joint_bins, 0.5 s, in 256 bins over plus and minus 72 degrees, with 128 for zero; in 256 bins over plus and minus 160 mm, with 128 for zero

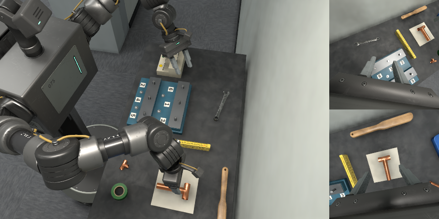R joints 118 14 -121 78 -66 23 -35, 646 -165 155, 18 3 -98, 17 -99 0, 81. L joints 130 48 -106 127 -64 5 -38, 512 232 234, 46 -27 -85, -51 -86 0, 47. Torso joints 668. Base. Camera 746 -449 1083, -23 48 -85, 93 38 -4

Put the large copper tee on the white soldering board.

130 128 129 129 126 129 128 187 128 128 128 128 128 128 128 109 128 128 128 128
